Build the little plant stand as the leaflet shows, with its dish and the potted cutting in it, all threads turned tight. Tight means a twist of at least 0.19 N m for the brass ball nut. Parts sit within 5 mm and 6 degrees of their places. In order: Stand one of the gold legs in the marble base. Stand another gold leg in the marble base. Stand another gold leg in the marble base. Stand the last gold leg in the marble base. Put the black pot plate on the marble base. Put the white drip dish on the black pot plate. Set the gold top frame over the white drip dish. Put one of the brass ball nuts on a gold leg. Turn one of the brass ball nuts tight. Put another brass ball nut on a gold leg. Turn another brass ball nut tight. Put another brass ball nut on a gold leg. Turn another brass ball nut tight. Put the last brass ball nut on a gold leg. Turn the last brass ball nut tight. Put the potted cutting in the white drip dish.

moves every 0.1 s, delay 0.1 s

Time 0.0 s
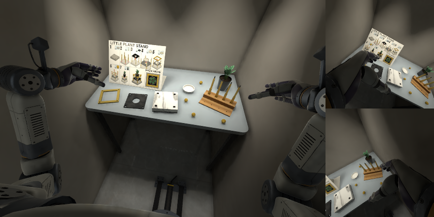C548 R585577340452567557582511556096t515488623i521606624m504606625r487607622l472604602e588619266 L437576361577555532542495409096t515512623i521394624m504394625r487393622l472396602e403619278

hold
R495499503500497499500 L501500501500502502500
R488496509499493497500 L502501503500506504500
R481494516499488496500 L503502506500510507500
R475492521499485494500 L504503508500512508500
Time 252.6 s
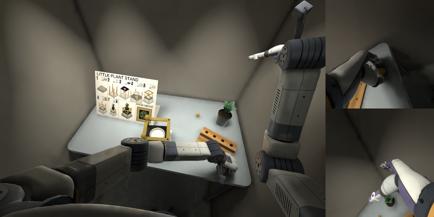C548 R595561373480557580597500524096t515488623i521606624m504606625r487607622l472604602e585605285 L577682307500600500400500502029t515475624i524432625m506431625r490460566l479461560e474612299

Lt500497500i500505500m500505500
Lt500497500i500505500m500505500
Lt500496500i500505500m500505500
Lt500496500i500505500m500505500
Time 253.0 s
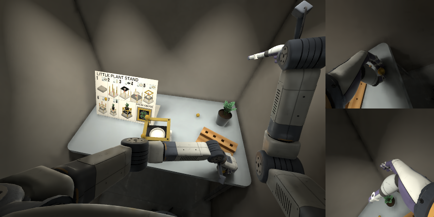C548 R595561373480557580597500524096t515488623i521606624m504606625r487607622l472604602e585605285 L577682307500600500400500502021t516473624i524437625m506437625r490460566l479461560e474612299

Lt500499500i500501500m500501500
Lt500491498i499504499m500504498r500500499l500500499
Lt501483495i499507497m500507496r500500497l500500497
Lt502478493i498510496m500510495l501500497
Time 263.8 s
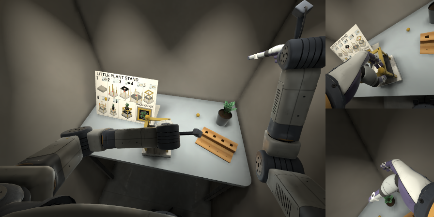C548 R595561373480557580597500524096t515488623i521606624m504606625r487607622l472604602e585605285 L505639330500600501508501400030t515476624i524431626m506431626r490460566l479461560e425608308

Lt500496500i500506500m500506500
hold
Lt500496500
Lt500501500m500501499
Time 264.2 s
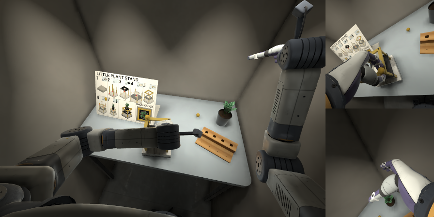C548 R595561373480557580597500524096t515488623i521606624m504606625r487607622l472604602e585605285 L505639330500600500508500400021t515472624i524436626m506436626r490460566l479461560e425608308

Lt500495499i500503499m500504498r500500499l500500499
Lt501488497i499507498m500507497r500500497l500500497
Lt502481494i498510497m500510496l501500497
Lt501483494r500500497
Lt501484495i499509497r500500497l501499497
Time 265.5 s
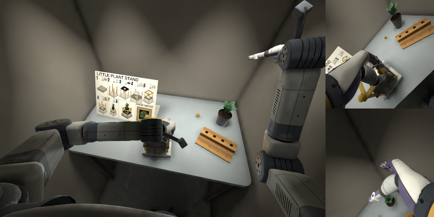C548 R595561373480557580597500524096t515488623i521606624m504606625r487607622l472604602e585605285 L505639330499600500446499416018t516470624i523438625m506437626r490459557l479459552e410598309

L499500500499551499500t499494498
L500500500499548499500r500498499e488463512
L500500500499545499500t499492498i500504499m500505498
L500499501500542499500t499490498i500505499m500506498
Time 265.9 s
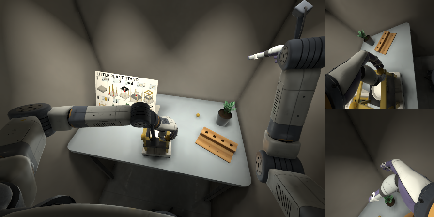C548 R595561373480557580597500524096t515488623i521606624m504606625r487607622l472604602e585605285 L505639330499600500404499472018t516470624i523438625m506437625r490457556l478459551e401583312

L500499501500542499500t499489497
L500499501499542500500
L501499501499543500500t499491498
L501500501499547500500t499493498i499503499m499505498
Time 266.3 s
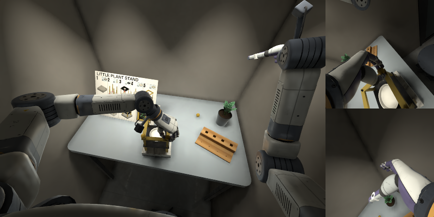C548 R595561373480557580597500524096t515488623i521606624m504606625r487607622l472604602e585605285 L504639330499600500406499533017t516470624i524438626m507437625r490457556l478459551e405577318

L501500501500551500500t498495499
L501499500500553500500t498496499i500502499m500504499
L501499500500554501500i500502499m500503499r500501501l500500501e549496516
L501499500500553501500t498496499r500501502
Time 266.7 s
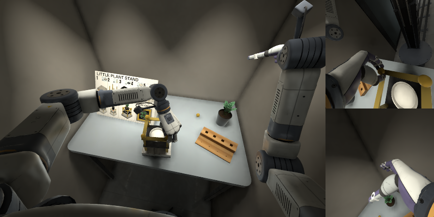C548 R595561373480557579597500524096t515488623i521606624m504606625r487607622l472604602e585605285 L505639331501600501452500588018t516471624i524438625m506438625r490457556l478459551e420579324

L501499500500554501500m500502499l501501502e550486513
L501500500500554501500t499496499
L501499500500554502500e543487506
L501499500501553502500t499495499m500503499
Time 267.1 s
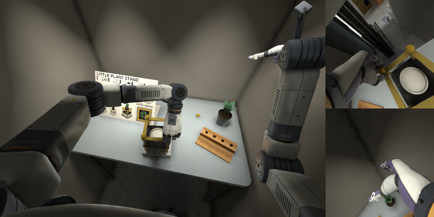C548 R595561373480557580597500524096t515488623i521606624m504606625r487607622l472604602e585605285 L505639331501600500528500596018t515471624i524437625m506438625r490458558l479460553e439575329

L501499500501552501500t499494499i499504500m500504499e533480504
L500499500500544501500i499504499l500499499e524479503
L500499500500533501500
L500500500501518501500t499496499m500503499
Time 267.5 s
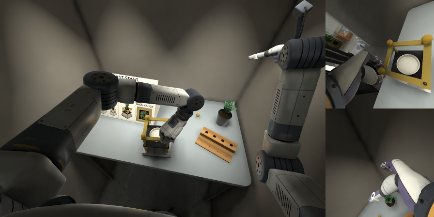C548 R595561373480557580597500524096t515488623i521606624m504606625r487607622l472604602e585605285 L505639330501600499585500553018t515470624i524438625m506439625r490458558l479459552e453567331

Lt499497499i500502499m500502499r500500501l500501501
Lt499498499m500501499r500501502l500501502
Lt499498499i500501500r500501503l500501503
Lt500499500m500501500r500500501l500500501
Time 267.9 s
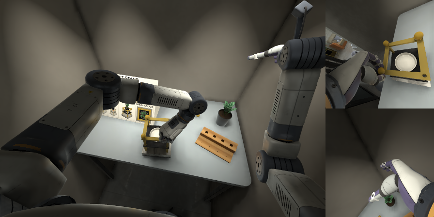C548 R595561373480557580597500524096t515488623i521606624m504606625r487607622l472604602e585605285 L505639330500600500588500548018t515471624i524437625m506438625r490459560l478460554e454567330

L500499500500496500500i500501500m500501500r500499499l500500499
L500499500500490500500t500501500i500499500m500499500
L500500501500479500500t500503500i500497500m500497500e493503500
L500500501500468500500t500505500i500495500m500494500
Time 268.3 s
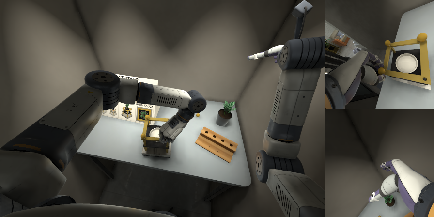C548 R595561373480557580597500524096t515488623i521606624m504606625r487607622l472604602e585605285 L505639331500600500579500561022t515472624i524436626m506436626r490458559l478460553e452568330

L499500500500458500500t500504500i500495500m500494500r500501503l500500502e480507500
L499501500500452500500t500502500i499497500r500501504
L499500500500448499500r500501505e463508498
L499500500500447499500r500501503l500500502
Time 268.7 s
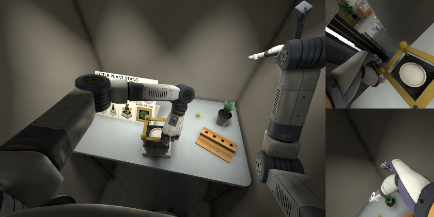C548 R595561373480557580597500524096t515488623i521606624m504606625r487607622l472604602e585605285 L505639331499600501523500597030t515476624i524431626m506431626r491459563l478460555e441571330

L499499500500448499500e455505494
L499500500500448499500r499500502
L499500499500448499500l500500502e452500489
L499500499500448499500r500500501
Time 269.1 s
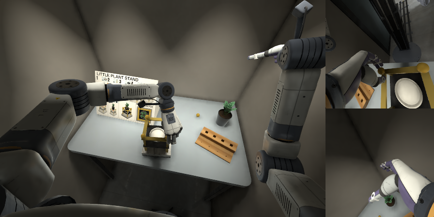C548 R595561373480557580597500524096t515488623i521606624m504606625r487607622l472604602e585605285 L505639331499600501457499590031t515476624i523431626m506430626r490460565l478460557e427572328

L499500499500448499500l501500501
L500500499500449499500l501500501e462492486
L500500499500455499500
L500500499501460499500l500501501
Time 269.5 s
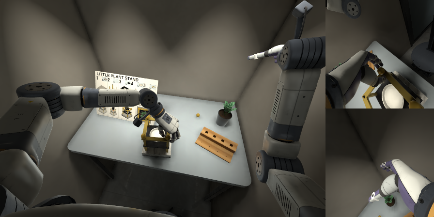C548 R595561373480557580597500524096t515488623i521606624m504606625r487607622l472604602e585605285 L505639331499600500405499530031t515476624i523431626m506430626r490460566l479460559e407570321

L501500498501463499500e482505489
L501499498500462499500e484524484
L500500499500461500500e489542479
L500500500500458500500e497549478
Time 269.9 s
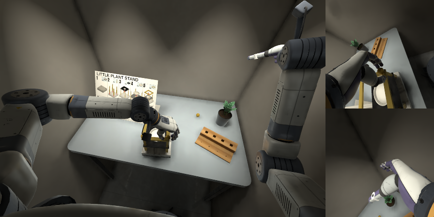C548 R595561373480557580597500524096t515488623i521606624m504606625r487607622l472604602e585605285 L505639330500600500403499475031t515476624i523431626m506430626r490460566l478461559e400578315

L500500500500454500500
L501500500501450500500
L501500500501448500500
L501500500501451500500
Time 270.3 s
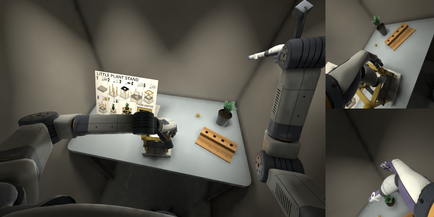C548 R595561373480557580597500524096t515488623i521606624m504606625r487607622l472604602e585605285 L505639330501600500443500418031t515476624i523431626m506430626r490460566l478461559e406595310

L501500500500460501500e535524501
L501500499500473501500e527511505
L500500499500487501500
hold
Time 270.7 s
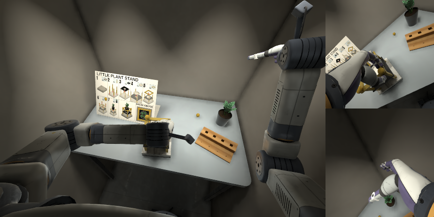C548 R595561373480557580597500524096t515488623i521606624m504606625r487607622l472604602e585605285 L505639330501600500480500402031t515476624i523431626m506430626r490460566l478461559e416601310

hold
hold
Lt500495500i500506500m500506500
L501500501
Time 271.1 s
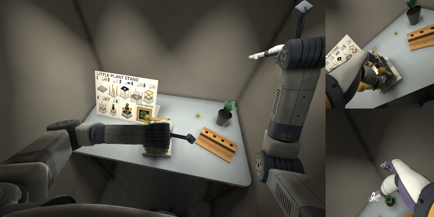C548 R595561373480557580597500524096t515488623i521606624m504606625r487607622l472604602e585605285 L505639330500600500481500402028t515475624i523432626m506432626r490460566l478461559e417601310

Lt500495500m500505500
Li500502499m500502499
Lt501490497i500505498m500505497r500500498l501500499
Lt502483494i499508497m500508496r500500497l501500497
L500500500t502483495i499508498
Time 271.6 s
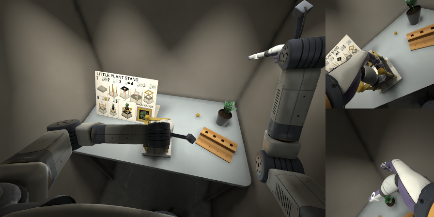C548 R595561373480557580597500524096t515488623i521606624m504606625r487607622l472604602e585605285 L505639330500600500481500402018t515470624i524438625m506437625r490460565l479461559e417601311

Lt501484495m500508497r500500497l501500497
L499500500500505500500t501484495i499508498r500500497
L499500500500514500500t501485496r500500497l500500498
L499500500500527500500t501489497i499505498m499506498r500500497l500500498
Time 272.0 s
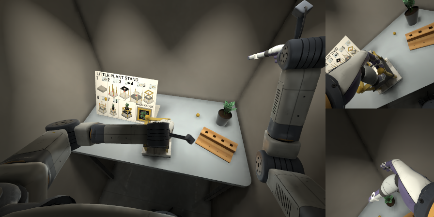C548 R595561373480557580597500524096t515488623i521606624m504606625r487607622l472604602e585605285 L505639330500600500472500404017t515470624i524439625m507437625r491460561l479461555e414599310

L500500500500541500500t500491498i499504499m499505499l500500498e468472502
L499500500500549500500r500499497l500499498
L499500500500552500500t500490497l500499498
L499500500499549500500e484463509
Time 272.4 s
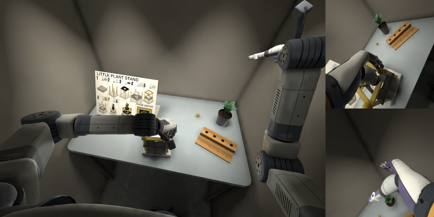C548 R595561373480557580597500524096t515488623i521606624m504606625r487607622l472604602e585605285 L505639330499600500419499442017t516470624i524438625m506437625r491459558l479460552e402587312

L500500501499545499500t499492498r499499499l500499499
L500500502499540499500t499493498i499504499m501504498
L500500502500539499500t498494498i499503499r499499499l500499499
L500500501500539499500r500499499
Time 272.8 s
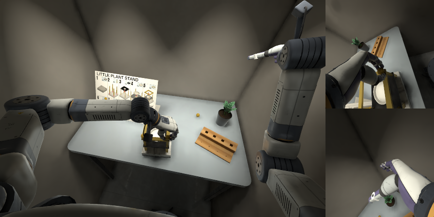C548 R595561373480557580597500524096t515488623i521606624m504606625r487607622l472604602e585605285 L504639330499600500400499492017t516470624i524438625m506437625r490459557l478459551e401577315

L500500501499541500500r500498499
L500500501499545500500t499491498i499504499
L501500501499551500500t499489497i499505498m500506498
L501500500499553500500t499488497i499506498e542501517
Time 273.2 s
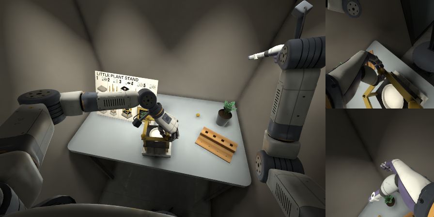C548 R595561373480557580597500524096t515488623i521606624m504606625r487607622l472604602e585605285 L504639331500600501415499552017t516470624i524438625m507437625r490457556l478458551e408576320

L502499500499554500500
L502499500500554501500i499505499
L502500499500554501500t498489497e550493513
L501500499500554501500e548487511
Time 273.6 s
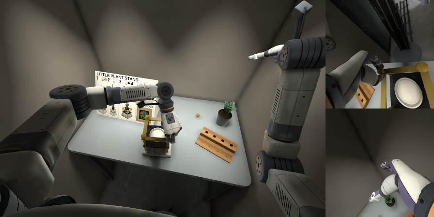C548 R595561373480557579597500524096t515488623i521606624m504606625r487607622l472604602e585605285 L505639331500600501476499597017t516470624i524438625m507437625r490457556l478458551e426576326

L501499499500554501500t498491498i499504499m499505499
L501500499500554501500t498492498m499504499e540490504
L502500499500555501500i500503499
L502500499500554501500t498493498i500502499m500503499e530489501
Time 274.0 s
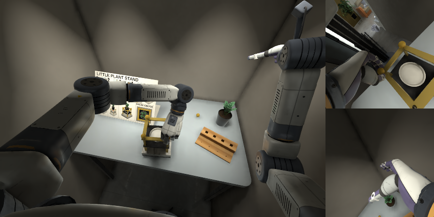C548 R595561373480557580597500524096t515488623i521606624m504606625r487607622l472604602e585605285 L505639331501600501551499586017t515470624i523438625m506437625r490457556l478458551e444572330

L502499498500552501500t498494498e526480502
L501499499500545502500t499495499m501502499r500500501l500500501e521476502
L500500499500535501500i499504499
L500500499500520501500t499494498
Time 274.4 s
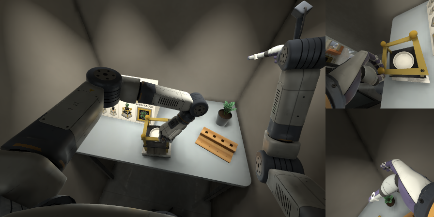C548 R595561373480557580597500524096t515488623i521606624m504606625r487607622l472604602e585605285 L505639331500600500594500533018t515470624i524437625m506437625r490457556l478458551e455565331

Lm500503499
Lr500500499
Lt500493498i499505499l500500499
Lt500494499i499504499
L500499500500497500500t500498500i500501500m500501500r500500501l501500500
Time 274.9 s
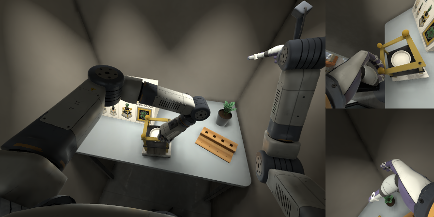C548 R595561373480557580597500524096t515488623i521606624m504606625r487607622l472604602e585605285 L505639331500600500597500522018t514470624i524438625m506437625r490457556l478458551e456563331

L500499500500491500500t500501500i500499500m500499500r500500501l500500501
L500500500500480500500t500503500i500497500m500497500e495503500
L500500500500470500500t500504500i500495500m500496500
L500500501500459500500
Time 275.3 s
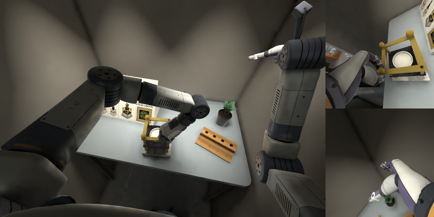C548 R595561373480557580597500524096t515488623i521606624m504606625r487607622l472604602e585605285 L505639331500600500593500536021t514472624i524436625m507436625r490457557l478458552e456564331

L499500501500452500500i500497500m500497500r500501502l501500501e479509500
L499500501500449499500t501501500m500498500r500502504l500500503
L499500500500449499500t501501500i500499500r500500504l501502505
L499501499500449500500r500499504l500501503e463507498
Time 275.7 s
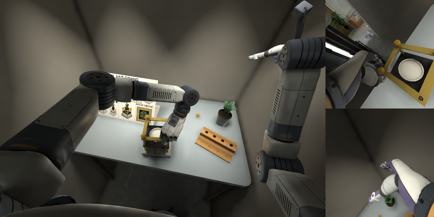C548 R595561373480557580597500524096t515488623i521606624m504606625r487607622l472604602e585605285 L505639331500600500551500586028t514475624i524432625m507432625r490458559l478459553e447568330

L499500500500448500500r500500503l501502503
L499499500500449499500l501501503
L499500500500449499500r500500502e452502491
L499500499500449499500r500501502
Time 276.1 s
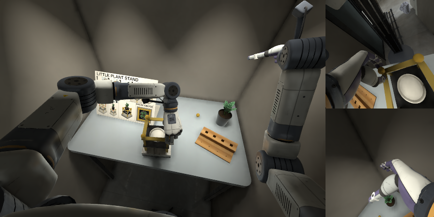C548 R595561373480557580597500524096t515488623i521606624m504606625r487607622l472604602e585605285 L505639331499600500469500595029t515475624i524431625m507431625r490458564l479461558e426571328

L499500499501448499500l500500501
L500500499501450499500e460492487
L500500499501451499500r500501501
L500499499501456499500
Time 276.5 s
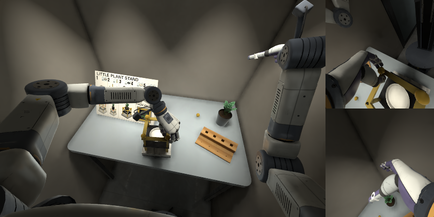C548 R595561373480557580597500524096t515488623i521606624m504606625r487607622l472604602e585605285 L505639331499600500417499556029t515475624i524431625m507431625r490459565l479461559e412569324

L500499498500462499500
L501500498500465499500e486505491
L501500498500464499500e485526485
L501500498500462500500e488544480
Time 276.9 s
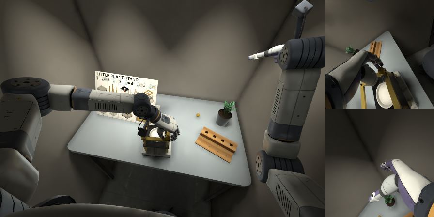C548 R595561373480557580597500524096t515488623i521606624m504606625r487607622l472604602e585605285 L504639331499600500400499501029t515475624i524431625m507431625r490460566l479461560e403567320

L500500499500459500500e495549479
L499500501501455500500
L500500501501452500500
L502500500501449500500
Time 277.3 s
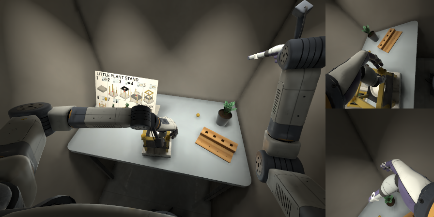C548 R595561373480557580597500524096t515488623i521606624m504606625r487607622l472604602e585605285 L505639330500600499417499445029t515475624i524431625m507431625r490460566l479461560e401585312

L502500500501451500500
L501500500500458501500e536523503
L500500499500469501500e530512506
L500500499500484501500
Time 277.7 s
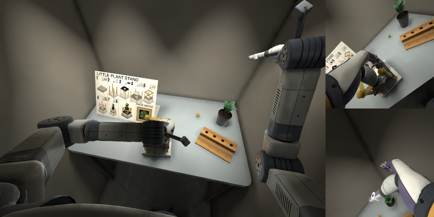C548 R595561373480557579597500524096t515488623i521606624m504606625r487607622l472604602e585605285 L505639331501600500471500404029t515475624i524431625m507431625r490460566l479461560e413598311

hold
hold
L500501499500500501500
hold
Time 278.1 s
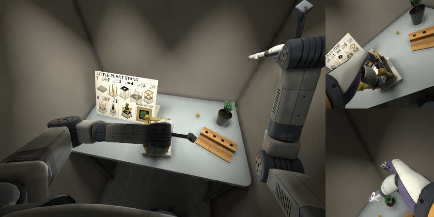C548 R595561373480557580597500524096t515488623i521606624m504606625r487607622l472604602e585605285 L505639330501600500485500401029t515475624i524431625m507431625r490460566l479461560e418599312

hold
L500500500t500496500i500505500m500505500
hold
Lt500496500i500505500m500505500
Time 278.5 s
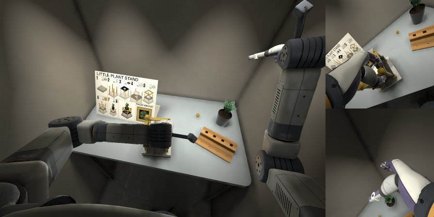C548 R595561373480557580597500524096t515488623i521606624m504606625r487607622l472604602e585605285 L505639330500600500485500401025t515473624i524434626m507434626r490460566l479461560e418599312

Lt500499500i500501500m500501500
Lt501492498i499505499m500505498r500500499l500500499
Lt502483495i498509497m499509496r500500497l501500497
Lt502480493i498511496m499511495
Lt502482494i499509497m499509496r500500497l501499497
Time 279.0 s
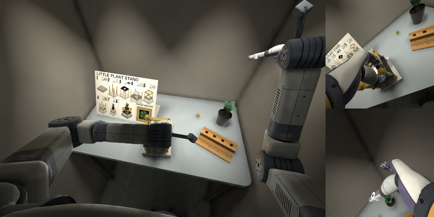C548 R595561373480557580597500524096t515488623i521606624m504606625r487607622l472604602e585605285 L505639330500600500485500401017t515470624i523438625m506437625r490460564l479461558e418599312

L500499500500503500500t501483495m500509497r500500497l501500497
L500499500500511500500t501484495m500508497r500500497l500500498
L500499500500523500500t501486496i499507498r500500497l500500498
L499500500500538500500t500488497i499506499m500506498r500500497l500500498e467475500
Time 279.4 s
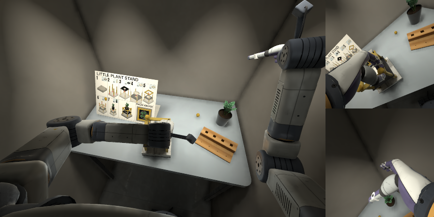C548 R595561373480557580597500524096t515488623i521606624m504606625r487607622l472604602e585605285 L505639330500600500478500402016t515469624i524438625m506438625r490460561l479461555e416598312

L499500500500549500500t500489497i499505499l500499498
L499500500500552500500t499491498i499504499m500505499r500499498l500499498
L499500500499551499500t499493498m500504499e479463505
L500500500499546499500t499494499i499503499m500503499l500499499e490457512
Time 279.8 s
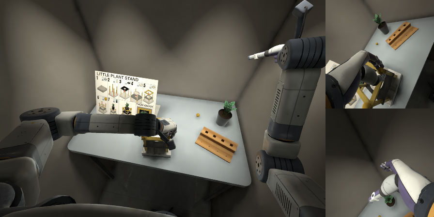C548 R595561373480557580597500524096t515488623i521606624m504606625r487607622l472604602e585605285 L505639330499600501424499435017t516470624i524438625m506437625r491460558l479460552e403586313

L500500500499542499500t499496499i499502499r499499499e502450519
L500500501499538499500t499497499m500502499r499498500l500499500e512451521
L500500502500535500500i500501500l500500501
L500499502500533500500t499495499i500502500r500500501
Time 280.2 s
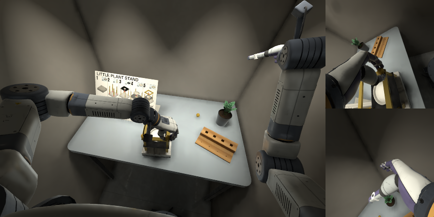C548 R595561373480557580597500524096t515488623i521606624m504606625r487607622l472604602e585605285 L504639330499600500400499499018t515471624i523438625m506437625r490458557l478459552e404564321

L500500501499535500500t499492498i500504499m500503499
L500500500499541500500r500500499e521510508
L500499500500547500500i499505499m500504499l500499499
L501499500500551500500t500494499r500499499e538508513
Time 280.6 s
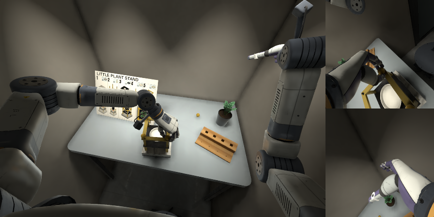C548 R595561373480557580597500524096t515488623i521606624m504606625r487607622l472604602e585605285 L504639331499600500410499544017t515470624i524438625m506438625r490458558l478459552e410567323

L502500500499554500500
L501500500499554500500t499495499i500503499m500502499l501501501e549501513
L501500500500554500500t499496499r500500501
L501500501501554501500t499497499i500502499m500501499r500501503l501501502
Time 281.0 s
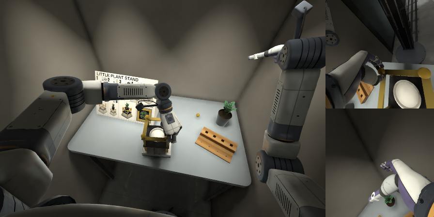C548 R595561373480557580597500524096t515488623i521606624m504606625r487607622l472604602e585605285 L505639331501600500465500594018t515471624i524438626m506438625r490457557l478458552e427569328

L501500500501555501500t499498500m500501500r500501503l500501503e549493506
L501500500501556501500r500501503
L501499500501555501500t499496499l500501502
L500500500501554501500t499497499e531489500
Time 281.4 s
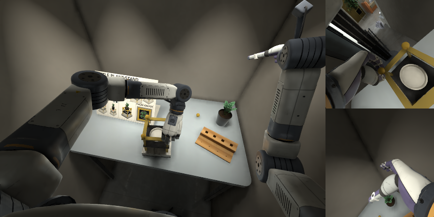C548 R595561373480557580597500524096t515488623i521606624m504606625r487607622l472604602e585605285 L505639331501600500543500590019t515471625i524437626m506438626r490459560l478460555e446567331

L499500501501554501500t500498499r500500501
L500500501501546501500i499503500l501500501
L500500501501536501500r500500502
L500500500501522501500i499503499m500501499
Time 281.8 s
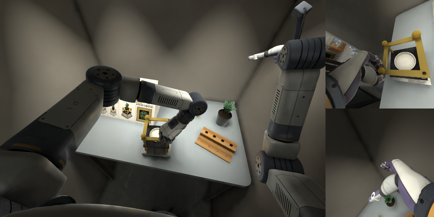C548 R595561373480557580597500524096t515488623i521606624m504606625r487607622l472604602e585605285 L505640331501600499593500537019t514471624i524437626m506438626r490459562l478461556e455564331

Lt501498500
hold
Lt500496499i499504499
Lr500500499
L500499500500497500500t500499500i500501500e501498500
